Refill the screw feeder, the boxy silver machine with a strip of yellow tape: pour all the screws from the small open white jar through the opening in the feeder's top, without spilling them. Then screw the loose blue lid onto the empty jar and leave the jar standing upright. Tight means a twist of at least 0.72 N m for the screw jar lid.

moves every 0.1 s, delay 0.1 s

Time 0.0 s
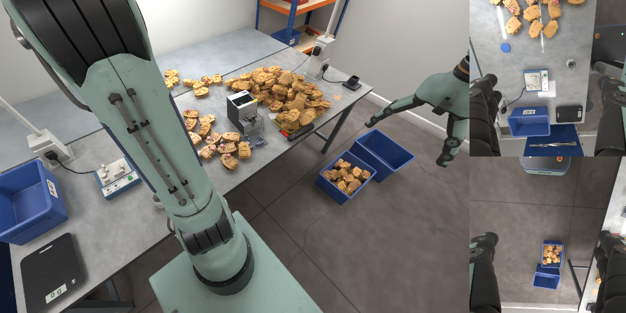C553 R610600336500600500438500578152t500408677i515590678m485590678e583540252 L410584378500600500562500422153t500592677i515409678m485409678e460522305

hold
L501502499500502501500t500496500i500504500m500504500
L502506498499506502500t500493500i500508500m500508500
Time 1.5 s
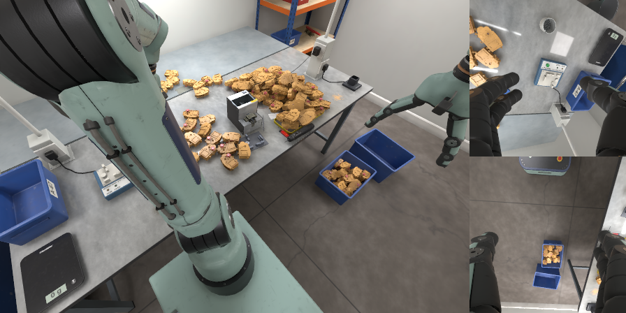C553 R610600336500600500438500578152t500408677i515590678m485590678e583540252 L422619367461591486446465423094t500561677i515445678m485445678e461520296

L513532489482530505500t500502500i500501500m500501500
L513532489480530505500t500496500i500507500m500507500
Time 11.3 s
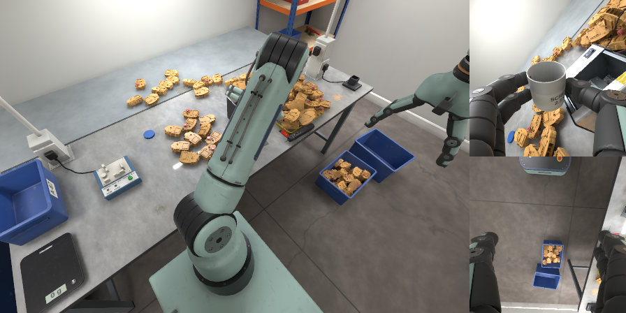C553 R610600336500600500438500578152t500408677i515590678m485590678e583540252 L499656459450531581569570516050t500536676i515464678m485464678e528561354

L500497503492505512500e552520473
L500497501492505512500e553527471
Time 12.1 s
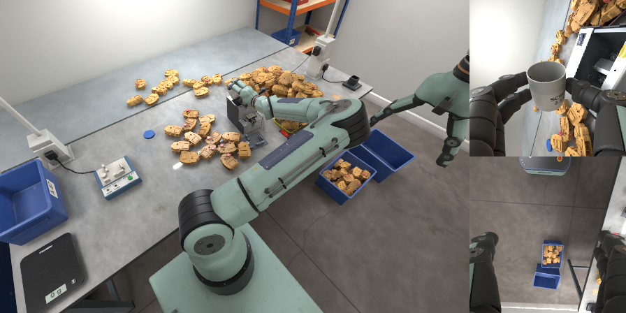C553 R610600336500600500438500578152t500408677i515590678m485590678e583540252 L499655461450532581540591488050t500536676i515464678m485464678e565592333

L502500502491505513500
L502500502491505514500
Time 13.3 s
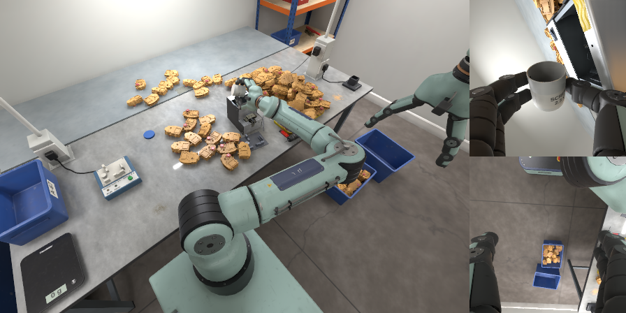C553 R610600336500600500438500578152t500408677i515590678m485590678e583540252 L503655465449527582474586456050t500536676i515464678m485464678e572618327

L506502501495504516500e502527494
L507502502496504517500e501530494
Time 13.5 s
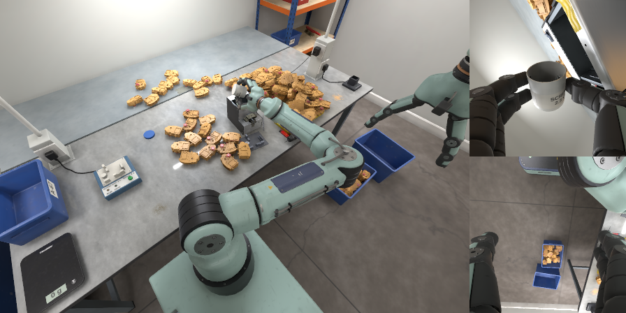C553 R610600336500600500438500578152t500408677i515590678m485590678e583540252 L505656465449524582463581454050t500536676i515464678m485464678e572623326

L507503501497504517500
L506503501497503516500
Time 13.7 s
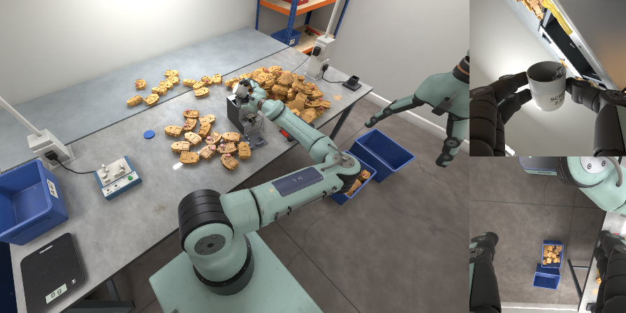C553 R610600336500600500438500578152t500408677i515590678m485590678e583540252 L506656465448519583452574453050t500536676i515464678m485464678e573630325

L506503501497502514500
L504502500498502511500
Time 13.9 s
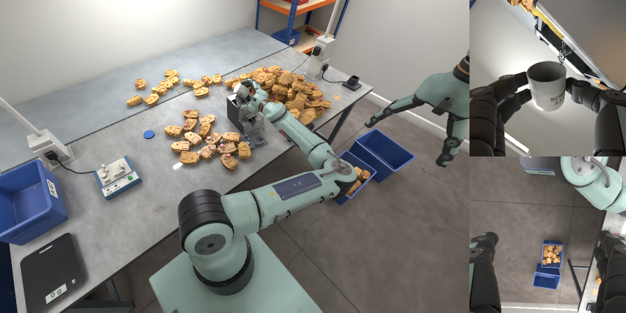C553 R610600336500600500438500578152t500408677i515590678m485590678e583540252 L507657465448516584443567452050t500536676i515464678m485464678e572636324

L502501500499501508500
L501500500
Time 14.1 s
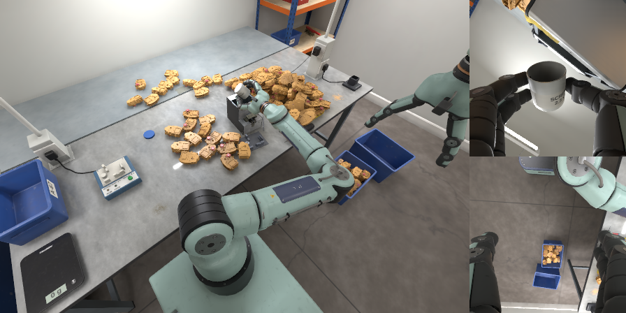C553 R610600336500600500438500578152t500408677i515590678m485590678e583540252 L508657465448513584439563452050t500536676i515464678m485464678e572639323

hold
hold
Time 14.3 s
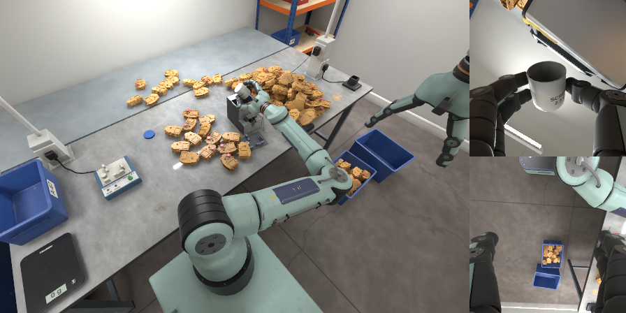C553 R610600336500600500438500578152t500408677i515590678m485590678e583540252 L508657465447513584438562452050t500536676i515464678m485464678e571640323

hold
hold
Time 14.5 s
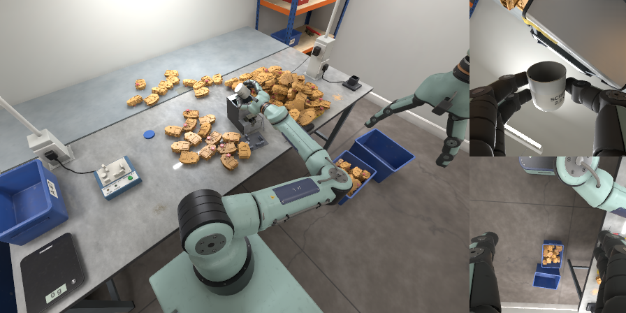C553 R610600336500600500438500578152t500408677i515590678m485590678e583540252 L508657466447513584438562452050t500536676i515464678m485464678e571640323

hold
L497499497502500496500
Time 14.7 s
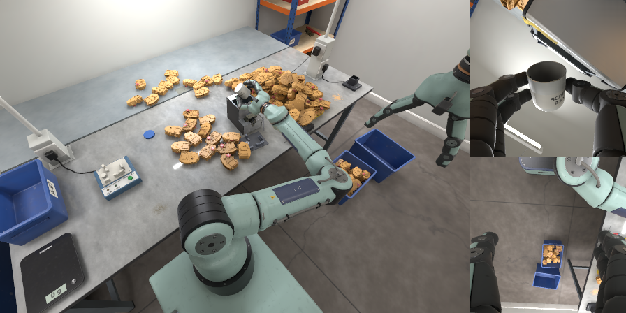C553 R610600336500600500438500578152t500408677i515590678m485590678e583540252 L508657466447513584438562452050t500536676i515464678m485464678e571640323

L493497494504499491500t500490498i500507499m500508499
L488495490506497483500t500491498i500506499m500506499
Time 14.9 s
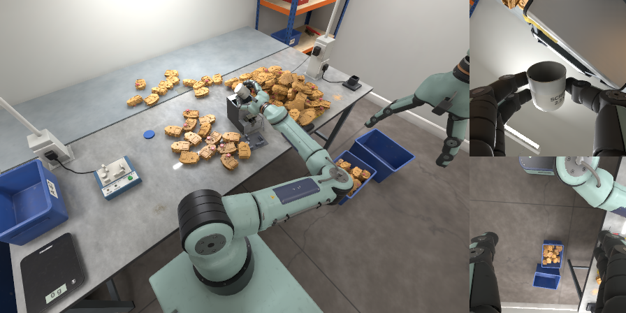C553 R610600336500600500438500578152t500408677i515590678m485590678e583540252 L507657464448514584443567453050t500536676i515464678m485464678e572638322

L483493486509495476500t500492498
L480492483511494471500t500493499i500505499m500505499
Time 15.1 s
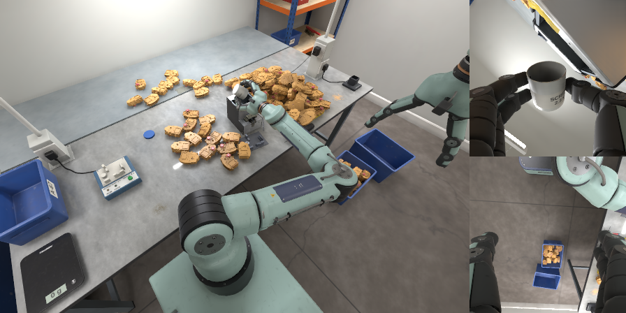C553 R610600336500600500438500578152t500408677i515590678m485590678e583540252 L503655461448517583457579457050t500536676i515464678m485464678e573630322

L478491481512493469500t500494499
L477491480512492468500i500504499e496435505
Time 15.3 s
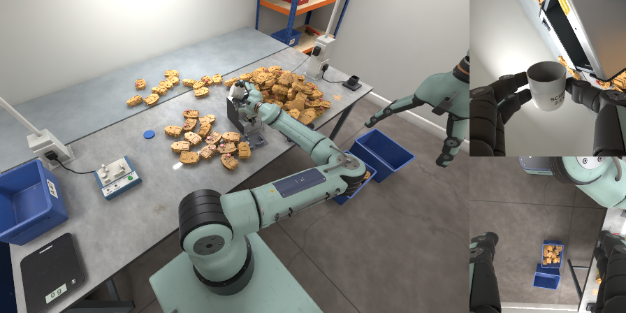C553 R610600336500600500438500578152t500408677i515590678m485590678e583540252 L499654457448522583479590463051t500537676i515464678m485464678e574617323

L475491478513490467500t500494499m500504499e490437507
L474494475513488467500e489445504
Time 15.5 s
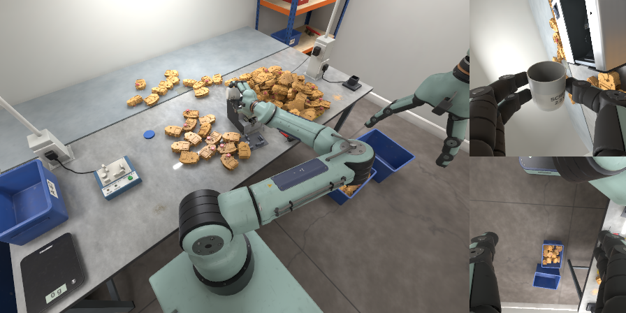C553 R610600336500600500438500578152t500408677i515590678m485590678e583540252 L494652453449526582504596471051t500537676i515464678m485464678e572603324

L472497472512485470500e490458501
L472502469511482476500i500504500
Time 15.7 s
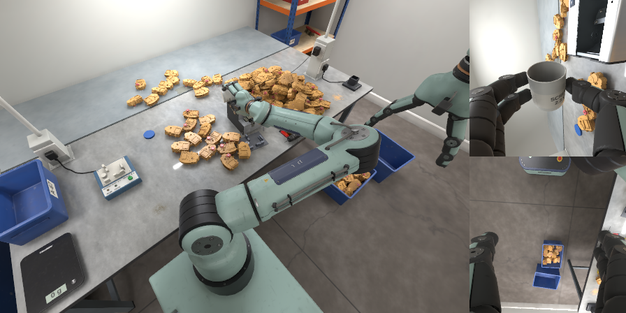C553 R610600336500600500438500578152t500408677i515590678m485590678e583540252 L488651447447531579528594482051t500537677i515464678m485464678e570594325

L471507465511480480500
L470510462510478484500
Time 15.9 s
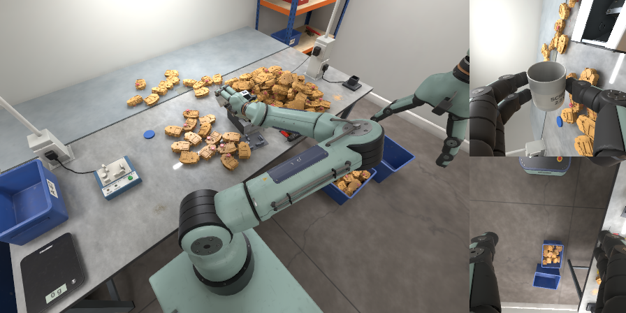C553 R610600336500600500438500578152t500408677i515590678m485590678e583540252 L481653439441534573544589495051t500537677i515464678m485464678e570593323

L469511460510476486500
L470512460511476488500
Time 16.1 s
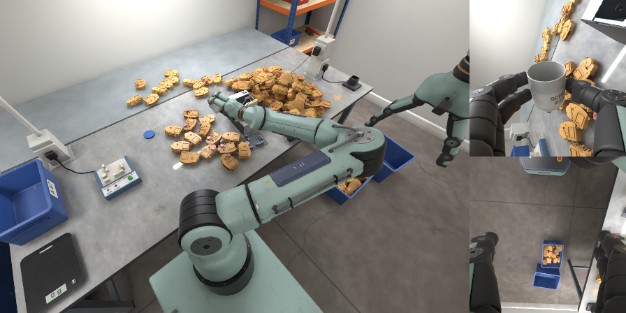C553 R610600336500600500438500578152t500408677i515590678m485590678e583540252 L474655430433536565554584510051t500537677i515464678m485464678e573602320

L470512460512476489500
L469512461512475490500
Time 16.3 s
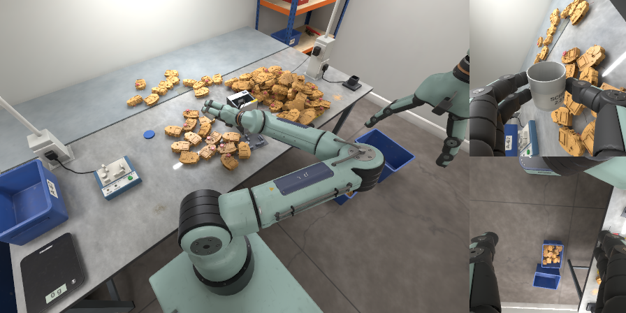C553 R610600336500600500438500578152t500408677i515590678m485590678e583540252 L468658421425536556558577527051t500537677i515464678m485464678e576614317

L468513461513475491500
L468513460514475493500
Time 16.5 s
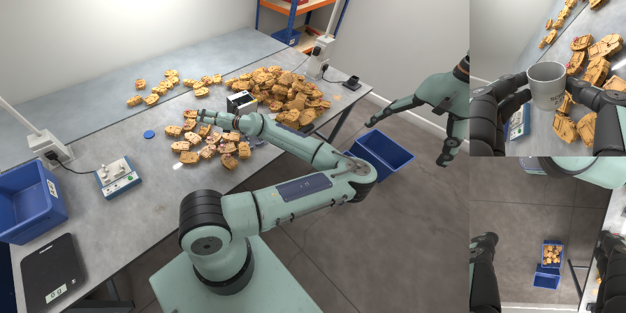C553 R610600336500600500438500578152t500408677i515590678m485590678e583540252 L461661413419537545557569545051t500537677i515464678m485464678e576625316

L468513460514475495500e495538503
L468513460515476496500e495521507
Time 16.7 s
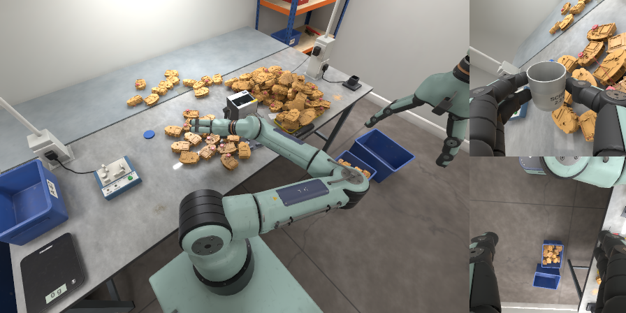C553 R610600336500600500438500578152t500408677i515590678m485590678e583540252 L454664404413537534550561562051t500537677i515464678m485464678e575633316

L468513460515476497500e494509513
L468513460516475498500e493506517
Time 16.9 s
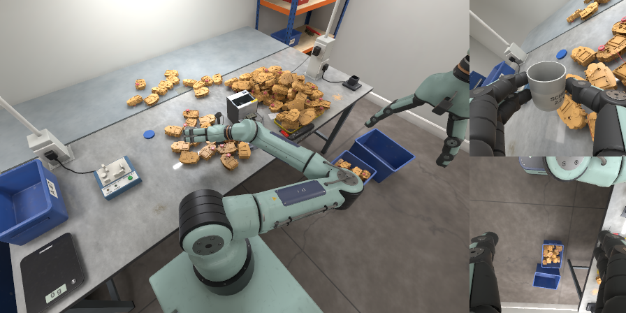C553 R610600336500600500438500578152t500408677i515590678m485590678e583540252 L447666395409536523539552576051t500537677i515464678m485464678e574635318

L469513460517475499500e491509519
L469513461517476500500e491512519
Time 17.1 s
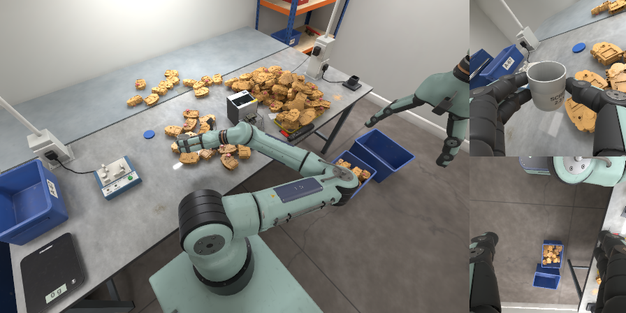C553 R610600336500600500438500578152t500408677i515590678m485590678e583540252 L440669386407534510524541588051t500537677i515464678m485464678e573637322

L468513461517477502500e488513522
L468513461517477504500e486511525
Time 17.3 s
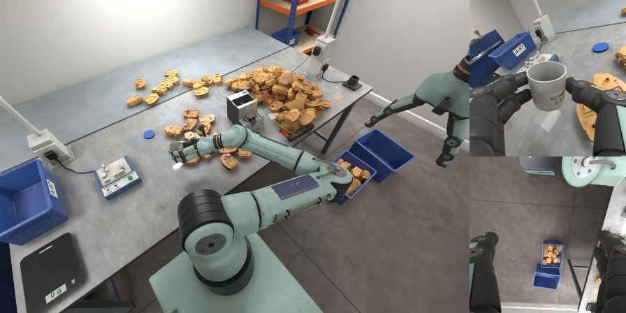C553 R610600336500600500438500578152t500408677i515590678m485590678e583540252 L433672377406533498508530595051t500537677i515464678m485464678e570639326

L468514461517477505500e484514526
L470516463515479505500e484513526
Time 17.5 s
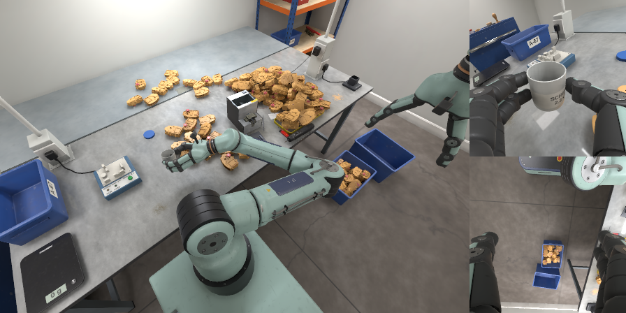C553 R610600336500600500438500578152t500408677i515590678m485590678e583540252 L426675368406530486491517598051t500537677i515464678m485464678e567642332

L473520466513483505500e483514523
L477524471510487504500e484513520
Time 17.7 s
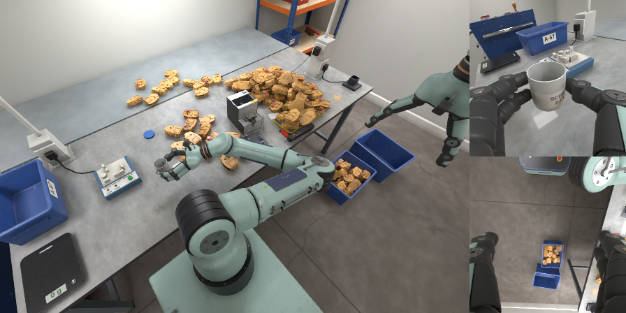C553 R610600336500600500438500578152t500408677i515590678m485590678e583540252 L420679361407529477478507597051t500537677i515464678m485464678e563645337

L480530476506492503500e485512517
L485533482503496502500e487514511
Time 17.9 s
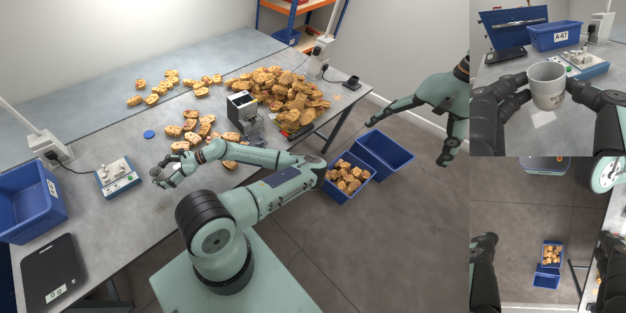C553 R610600336500600500438500578152t500408677i515590678m485590678e583540252 L416685355408527472471501596051t500537677i515464678m485464678e560648341

L489533487e490511508
L493528490e492508506
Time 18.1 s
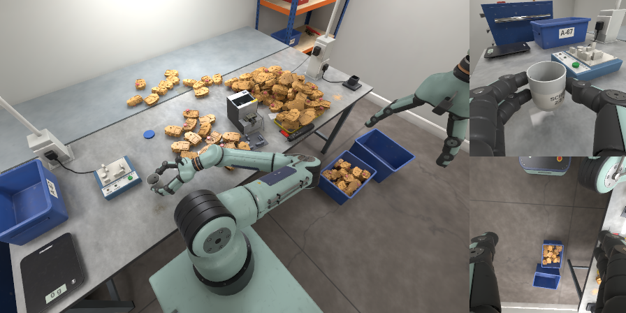C553 R610600336500600500438500578152t500408677i515590678m485590678e583540252 L413693352408527471470500595051t500537677i515464678m485464678e557652342

L496521494500500499500
L498514497
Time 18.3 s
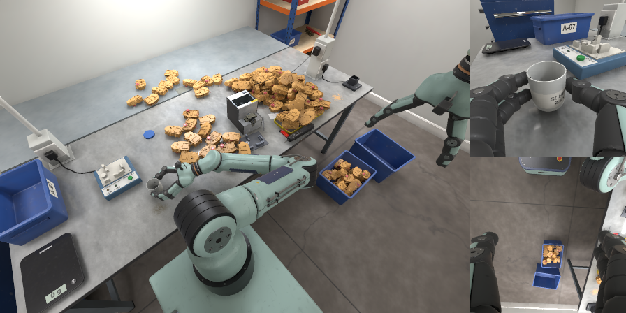C553 R610600336500600500438500578152t500408677i515590678m485590678e583540252 L412698350408527471470500595051t500537677i515464678m485464678e556653343

L499507499t500495499i500504499m500504500
L500503500t500498500i500502500m500502500
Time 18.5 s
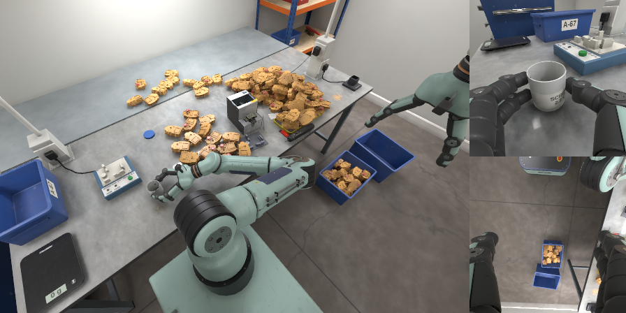C553 R610600336500600500438500578152t500408677i515590678m485590678e583540252 L412699350408527471470500595051t500537677i515464678m485464678e556654343

Lt500501500i500499500m500500499
Lm500499500
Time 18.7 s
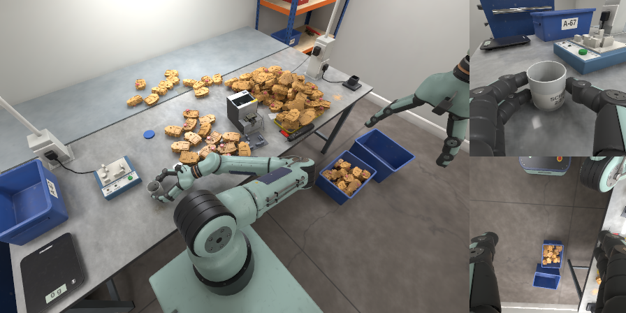C553 R610600336500600500438500578152t500408677i515590678m485590678e583540252 L412700350408527471470500595052t500538677i515463678m485463678e556654343

Li500499500
Lt500501500i500499500m500499500
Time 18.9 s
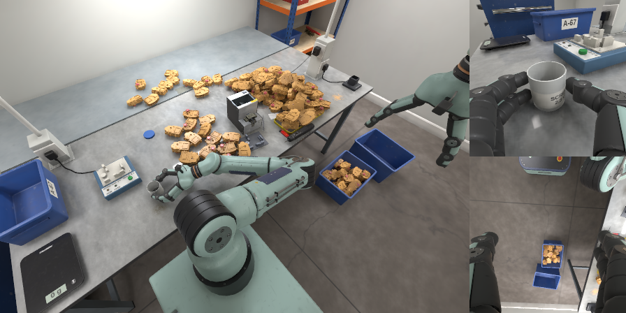C553 R610600336500600500438500578152t500408677i515590678m485590678e583540252 L412700350408527471470500595054t500538677i515463678m485462678e556654343

Lt500502500i500498500m500498500
Lt500506500i500495500m500495500
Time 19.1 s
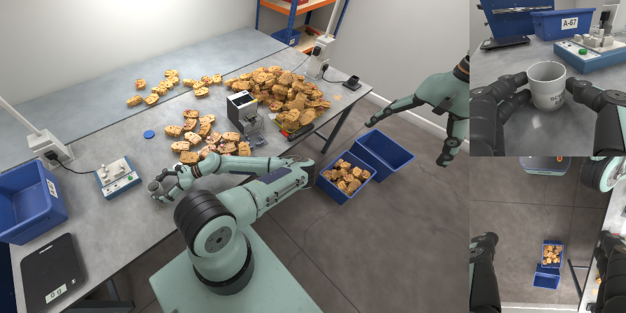C553 R610600336500600500438500578152t500408677i515590678m485590678e583540252 L412700350408527471470500595055t500539677i515462678m485462678e556654343

Lt500508500i500492500m500492500
Lm500494500
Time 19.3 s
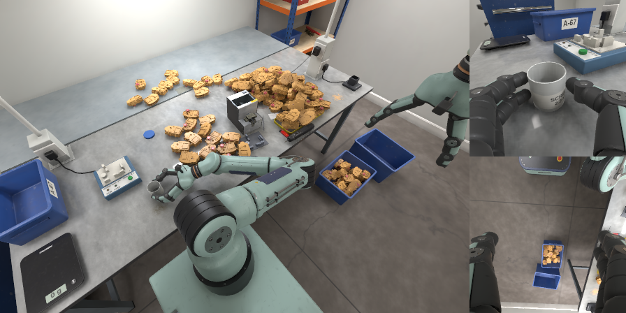C553 R610600336500600500438500578152t500408677i515590678m485590678e583540252 L412700350408527471470500595063t500543677i515459678m485458678e556654343

hold
hold
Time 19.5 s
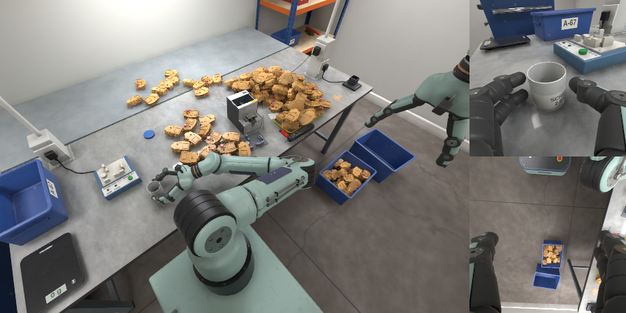C553 R610600336500600500438500578152t500408677i515590678m485590678e583540252 L412700350408527471470500595070t500547677i515455678m485455678e556654343

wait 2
R494502500500501501500t500502500i500498500m500498500 L501495500501500498500t500502500i500498500m500498500
R488506501500501502500t500505500i500495500m500495500 L502489500502500496500t500504500i500496500m500496500
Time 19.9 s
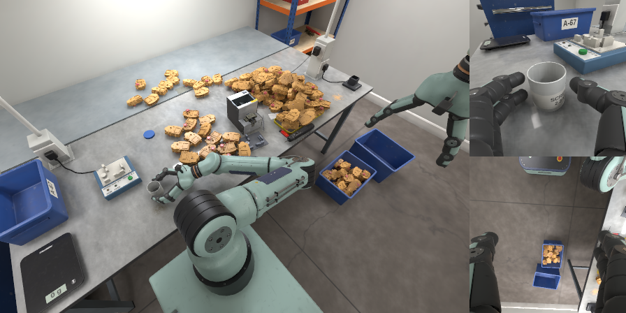C553 R610600336500600500438500578152t500408677i515590678m485590678e583540252 L412700350408528471470500595070t500547677i515454678m485455678e556653344

R479510501500502504500t500509500i500492500m500492500 L503481501503500493500m500496500e501463516
R472513502500503506500t500510500i500490500m500490500 L503476502503500490500e500448521
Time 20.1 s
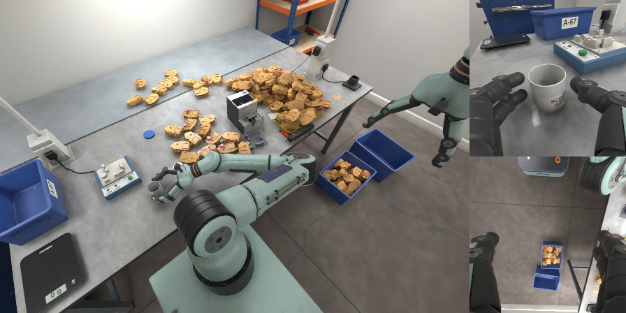C553 R607602336498600500439499579152t500412677i515586679m485586679e583539251 L413697350410532471470500595074t500549677i515452678m485453678e556645347

R467514502500504507500t500510500i500490500m500490500 L502473505505499489500e495440524
R466515502500504507500t500508500i500489500m500489500 L500472507507497490500e492441522
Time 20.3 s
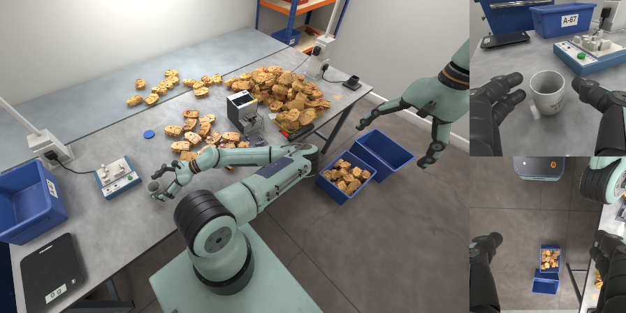C553 R600605337493600500441496581139t500419677i515580679m485580679e582539251 L413691351413540472469500595077t500550677i515451678m485451678e555632352

R465515502500504507500t500507499i500490499m500490499 L498473510509496491500e487443520
R466515503500504507500t500506499i500490499m500490499 L496476514512495491500e481445519
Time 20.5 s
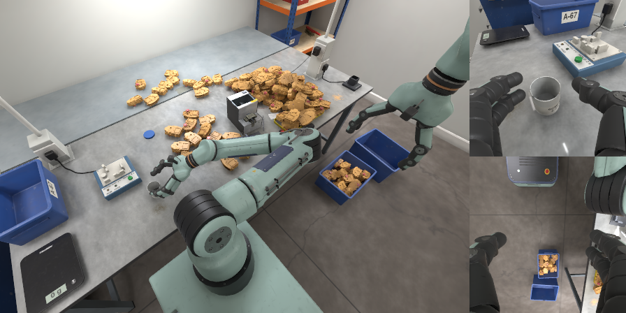C553 R592608337488599500444493582127t500424677i515573679m485573679e581538250 L413685353417548473467496594077t500550677i515451678m485451678e553619357

R466516503500504507500t500506500i500490500m500490500 L493480519514493492500e476445519
R463517503500504508500t500507500i500489500m500489500 L490483525517490492500e471454519
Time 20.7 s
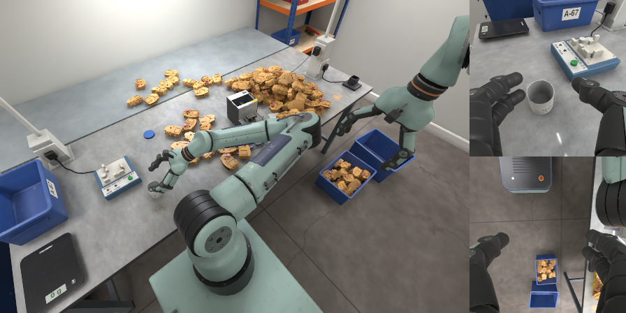C553 R585611338483599500447491584117t500428676i515567678m485567678e580538251 L412681356421556474463490592077t500550677i515451678m485451678e547607361

R458519503500505509500t500508500i500489500m500489500 L486487534522485492500e464461521
R454521503499506509500t500508500i500489500m500489500 L481492541525480491500e455467525
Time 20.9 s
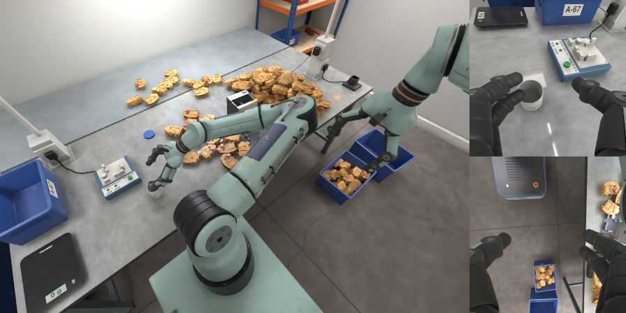C553 R576615339477597501450488586107t500432677i515561678m485561678e579538251 L410678362427564476454480586077t500550677i515451678m485451678e540599365

R451522503499506510500t500509500i500495500m500495500 L479498545526477490500
R451522504499505510500t500509500i500496500m500496500 L478503547526476489500
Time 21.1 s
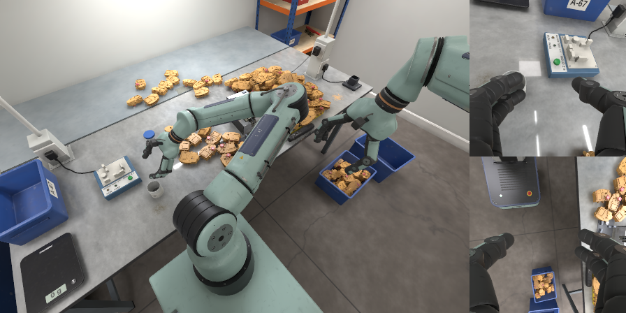C553 R566620339471596501455486588095t500437677i515554678m485554678e578538252 L406677372436573478439468573077t500550677i515451678m485451678e529593371

R453523503499505510500t500509500 L479505547525474489500
R452523503498505510500t500500501i500496500m500496500 L479506547523473488500
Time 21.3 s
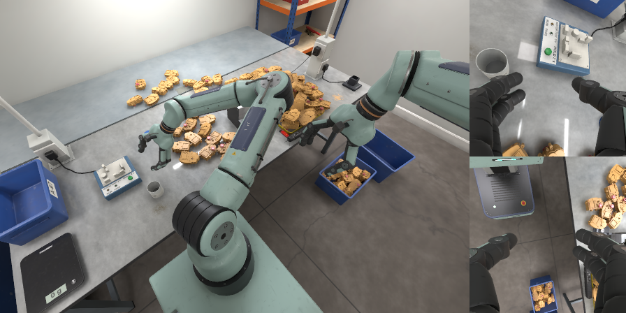C553 R555625340464593501459483590089t500442677i515553678m485553678e577539254 L402678382446582481424462553077t500550677i515451678m485451678e517589376

R451523504498505511500t500497500i500499500m500499500 L479507547521472487500
R451522504498505511500t500499500 L479507547519471487500
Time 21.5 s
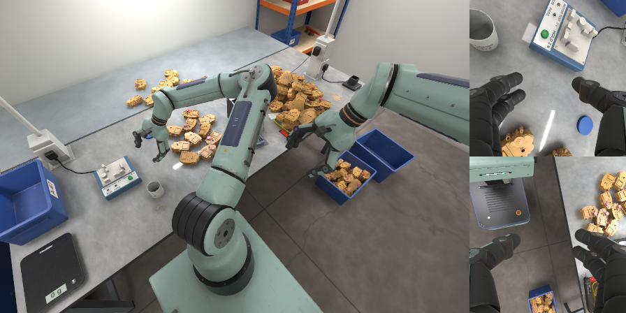C553 R545630341458591501464482592086t500443677i515551678m485551678e576540256 L398679392457589485412462529077t500550677i515451678m485451678e504587379

R454522503498505510500t500504499 L480507546517470486500
R454522503498505510500 L480507545515471486500
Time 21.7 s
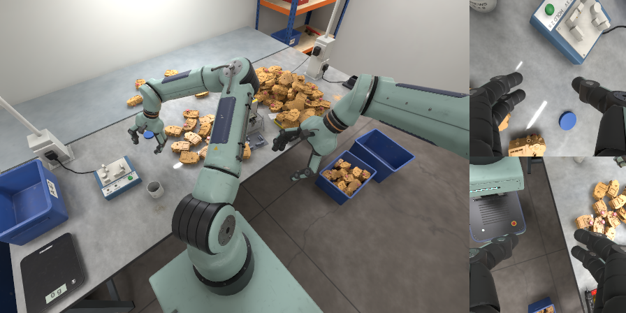C553 R534635342451587501469481593087t500442677i515551678m485551678e575542259 L393681402468594488405469504077t500551677i515451678m485451678e490586382

R456521504498505509500t500502500i500498500m500498500 L481508543513472486500
R457520503498504509500t500502500i500501500m500501500 L483509541511473486500
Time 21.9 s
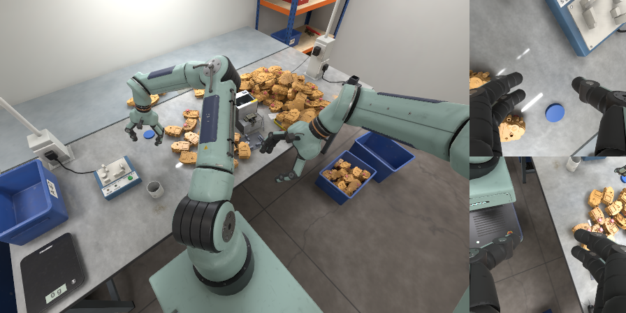C553 R524640342445583501474481595084t500445676i515551678m485551678e574544263 L389682412480598492404479481077t500551677i515451678m485451678e477587383

R457520503498504509500i500501500m500501500 L483511538508477488500
R455522503498505510500i500501500m500501500e493515518 L484514536506481490500
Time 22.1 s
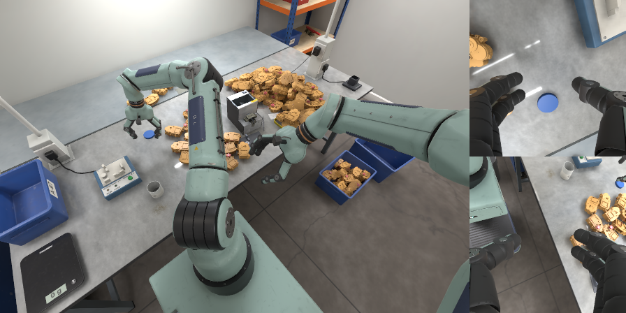C553 R514644343440580501478482596083t500446676i515551678m485551678e573547266 L386684421491600496408490461077t500551677i515451678m485451678e464590382

R454522504498505510500 L488517531505486492500
R452523504497504510500 L491518525503491495500
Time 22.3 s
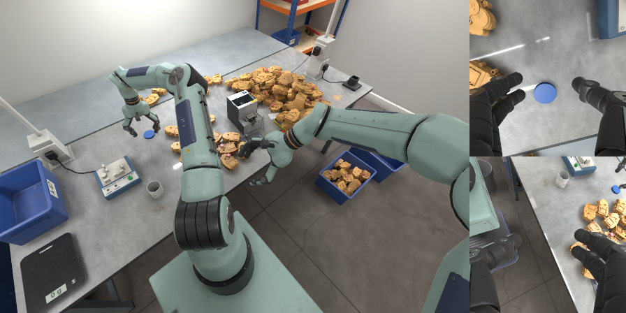C553 R504648344435576502483482597083t500447676i515552678m485552678e571551270 L382686428498600499414497449077t500551677i515451678m485451678e454596382

R452523503497504510500 L495515518502496497500
R452523503497504511500 L497512511
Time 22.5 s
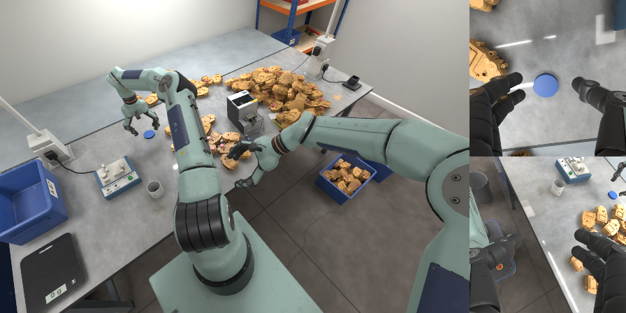C553 R494653345429571502487484598083t500447676i515552678m485552678e569556275 L380690433501600500417500445077t500551677i515451678m485451678e448601381

R452523503497504511500 L499507505
R452523504497504510500 L500503502501500500500
